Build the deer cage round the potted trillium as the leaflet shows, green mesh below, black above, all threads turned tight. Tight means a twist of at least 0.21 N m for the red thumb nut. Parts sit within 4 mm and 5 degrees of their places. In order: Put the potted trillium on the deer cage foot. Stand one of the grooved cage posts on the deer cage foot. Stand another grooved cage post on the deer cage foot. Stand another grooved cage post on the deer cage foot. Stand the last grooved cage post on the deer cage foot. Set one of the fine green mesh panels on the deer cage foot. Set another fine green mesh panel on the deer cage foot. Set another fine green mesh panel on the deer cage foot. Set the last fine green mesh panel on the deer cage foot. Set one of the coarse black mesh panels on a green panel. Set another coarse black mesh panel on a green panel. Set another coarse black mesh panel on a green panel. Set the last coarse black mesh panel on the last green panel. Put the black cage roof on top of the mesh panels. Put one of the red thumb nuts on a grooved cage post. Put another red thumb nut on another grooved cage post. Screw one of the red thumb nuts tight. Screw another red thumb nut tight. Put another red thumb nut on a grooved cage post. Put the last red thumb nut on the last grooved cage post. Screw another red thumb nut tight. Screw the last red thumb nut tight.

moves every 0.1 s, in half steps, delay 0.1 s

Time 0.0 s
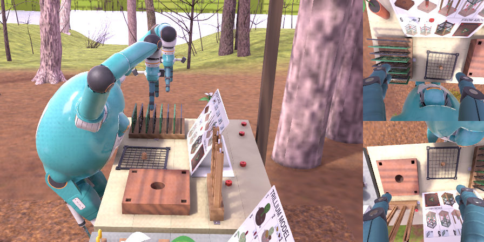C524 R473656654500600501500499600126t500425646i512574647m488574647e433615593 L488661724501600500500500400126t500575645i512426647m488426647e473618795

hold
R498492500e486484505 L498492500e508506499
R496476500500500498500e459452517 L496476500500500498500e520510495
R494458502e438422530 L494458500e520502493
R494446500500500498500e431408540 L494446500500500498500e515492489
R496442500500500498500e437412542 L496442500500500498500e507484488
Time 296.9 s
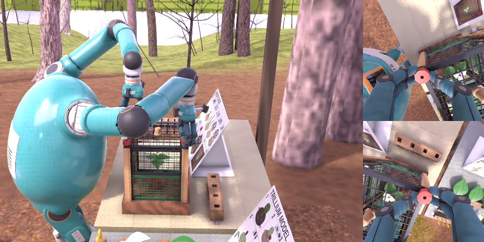C524 R506668587500600500531500405019t500482645i512518646m488519646e468623524 L455668639500600500584500445020t500518645i512482646m488480647e433598709

R502500499500610500500e498492501 L497498499499616498500e520532508
R500500500500610500500 L496498499499616498500
R500500500499618498500 L496498499500616500500
R502500499499614498500 L496498501498614501500
R502500499500608500500 L496498501498612501500e510522505
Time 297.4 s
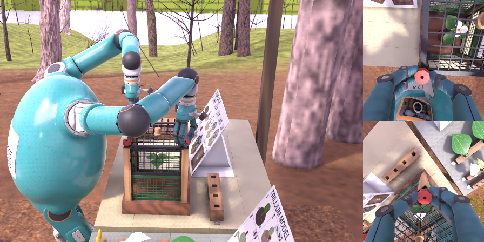C524 R507668587500600500433500426019t500482645i512518646m488519646e468622524 L455668639500600500489500401020t500518645i512482646m488480647e439609711

R499500498500608500500 L496498501499614498500
R499500498500610500500 L496498501499616498500e511524503
R499500498500610500500 L499496503498616501500
R499500498499610498500 L499496503498616501500
R499500498499610498500 L499498503499616498500
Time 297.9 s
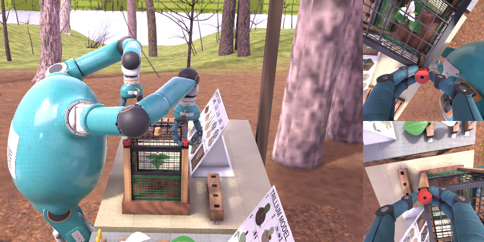C524 R507668586500600500402500521019t500482645i512518646m488519646e468623524 L454669639500600500407500464020t500518645i512482646m488480647e443617712

R497500499500610500500 L499498503499616498500e508526499
R497500499500612500500 L501496502500616500500
R498500501500610500500 L501496502498616501500
R498500501500610500500 L501498502498616501500
R498500501499608498500 L503498501499612498500
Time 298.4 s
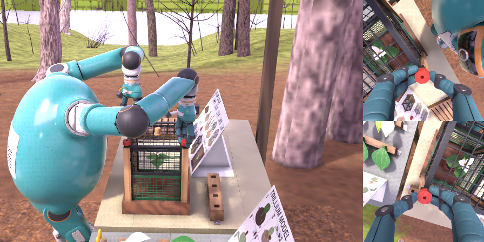C524 R506668586500600500470500595019t500482645i512518646m488519646e467623523 L454669640500600500426500568020t500518645i512482646m488480647e446626712

R500500500499574498500 L502496499499576498500
R500500500500528500500 L500496500500530500500
hold
Ri500489496m500488496
hold
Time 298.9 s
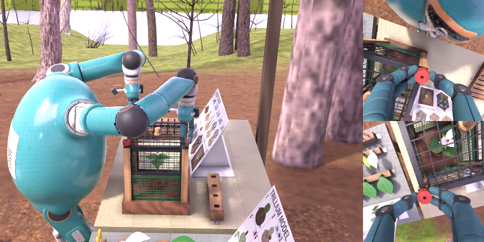C524 R506668586500600500523500597019t500482645i512518646m488518646e467623523 L455669640500600500474500597020t500518645i512482646m488480647e447631711

hold
hold
L498494501
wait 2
R500500500500502500500t500508497i500493498m500493498 L500494500500502500500t500492497i500507498m500508498e498490501
Rt500501500i500499500m500499500 L500494500500504500500t500499500i500501500m500501500e495482504
Rt500499500i500501500m500501500 L498494501500500500500t500501500i500499500m500499500e493478504
R500500500500498500500t500498500i500503500m500503500 L498496501500496500500t500502500i500498500m500498500e493480504
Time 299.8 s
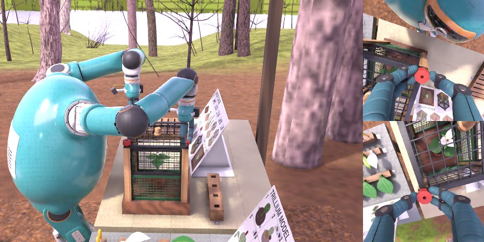C524 R506668586500600500524500597021t500481645i512519647m488519647e467623523 L455668640500600500475500597022t500519645i512481647m488479647e447629711

R500500500500492500500t500497500i500504500m500504500 L500498500500492500500t500503499i500496499m500497499
R500500500500480500500t500493500i500506500m500506500 L500500500500482500500t500507500i500494500m500494500
R502500499500442500500t500493500i500507500m500507500 L500500500500442500500t500507500i500494500m500495499
R502500499500404500500i500504500m500504500 L497500499501402502500m500497500
R502500499500386500500 L497500499501386502500
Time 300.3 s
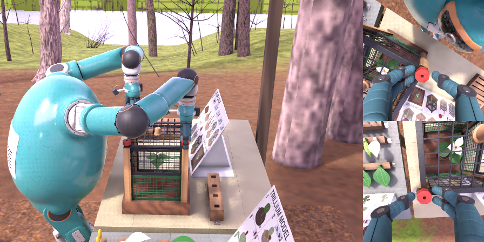C524 R506668586500600500492500600035t500474645i512526647m488526647e467623523 L454668640500600500445500584035t500526645i512475646m488473647e445625712

R501500502500382500500 L499500498503382501500e488464502
R501500502500384500500 L499500498503384501500i500499500
R501498502500384500500 L499500498500384500500
R501498502500382500500 L501500497500382500500t500501500e484462501
R501500502498382501500 L501500497500382500500
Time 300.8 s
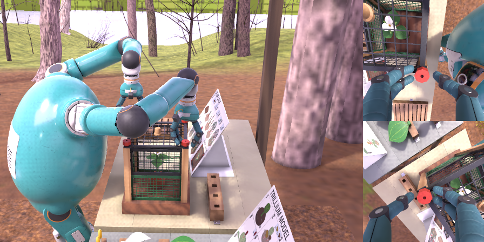C524 R507668586500600501407500536037t500472645i512527647m488527647e467623523 L454668639500600500401500487038t500527645i512473646m488473647e442616712

R501500502498384501500 L502500499502386499500e491478497
R501500502500386500500 L502500499503386501500
R499500503501386502500 L502500499501386502500
R499500503501382502500 L501498497500382500500
R499500503500382500500 L502500499502382499500e476456491
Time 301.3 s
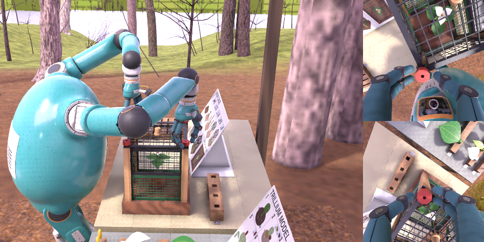C524 R507668587500600500426500433037t500472645i512527647m488527647e468623524 L455668639500600500467500406038t500528645i512473646m488473647e439608711

R498500501500384500500 L503500501503382501500
R497500499500382500500 L503500501500382500500
R498500501501382502500 L503502501500384500500
R498498501501382502500 L501500502500382500500e471456482
R497500499500382500500 L503498501500382500500
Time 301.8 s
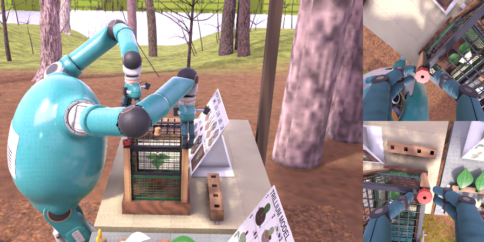C524 R506668587500600500528500404037t500472645i512527647m488527647e468623524 L455668639500600500570500429038t500528645i512473646m488473647e432597709

R497500497500382500500 L501498502503382501500
R497500499500382500500 L501500502503382501500
R499500498501382502500 L501500502500384500500
R499500498501382502500t500503500i500497500m500497500 L499500503500382500500t500497500i500503500m500504500e463460470
R501500497500382500500t500511500i500488500m500488500 L499500503500382500500t500489500i500512500m500512500
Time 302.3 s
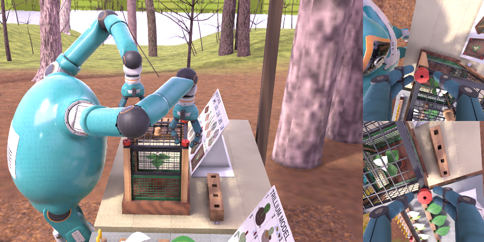C524 R506668586500600500599500484037t500472645i512527647m488527647e468623524 L455668640500600500595500533038t500528645i512473646m488473647e424586703

R501500497500388500500t500503499i500497499m500497499 L499500503502388499500t500489500
R499498498501420502500t500501500i500498500m500498500 L501498502501420502500t500498500i500502500m500502500
R499500498501460502500t500505500i500499500m500495500 L503500501500460500500t500496498i500503498m500505498
R501500502500488500500t500504500i500500501m500496500 L503500501500490500500t500491496i500506497m500509496e505504509
R501500502500508500500t500504500i500501500m500495500 L500500500500508500500e514512518
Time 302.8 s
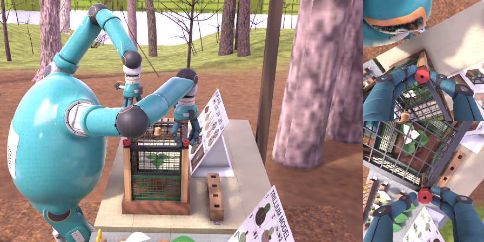C524 R506668586500600500585500553024t500480645i512522647m488520647e467623523 L455668640500600500549500587023t500520645i512481646m488479647e416579695

R501500502500548500500t500502499i500497499m500498499 L502500499500548500500t500493497m500508497
R499500503500588500500t500508497i500492498m500493498 L502498499500588500500t500492497i500507498m500510497
R499500503499606498500t500514494i500488496m500489496 L502498499498608501500
R501500502499608498500t500516494i500488496m500488496 L501498497497610499500
R501500504500612500500t500513495i500490497m500490496 L499498498499610498500t500490497i500507498
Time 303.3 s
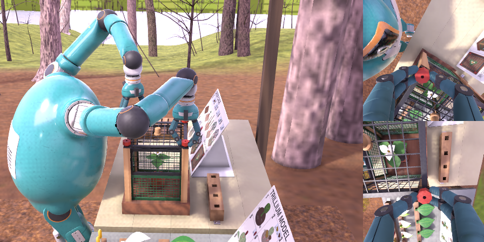C524 R506668586500600500599500490020t500481645i512520646m488518646e467623523 L455668640500600500593500537021t500519644i512482646m488480646e423585702

R501500504500610500500t500515494i500489496m500489496 L499498498500610500500t500489496i500508497m500511496e529534518
R503500501500610500500 L499500496500610500500t500490497i500507498m500510497
R503500501499610498500 L497498497498610501500t500488496i500508498
R503500501499610498500 L497498499498610501500t500487495i500509497m500512496
R503500501500610500500 L499500498498612501500t500488496i500508498m500510497e521534514
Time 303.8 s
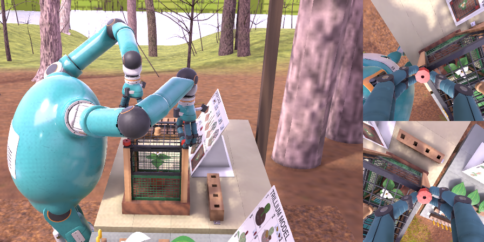C524 R506668587500600500540500408020t500482645i512519646m488517646e468624524 L455668639500600500578500438021t500519645i512483646m488481647e432596708

R503498501500610500500e498494501 L497498499499610498500t500487495i500509497m500512496
R503498501499610498500 L497498499499610498500t500486495
R504500499499612498500 L496500499498612501500t500490497i500506498m500509497
R504500499500612500500 L496498501498612501500t500489496i500507498m500510497
R501500497500612500500 L496498501500610500500t500488495i500508497m500511496
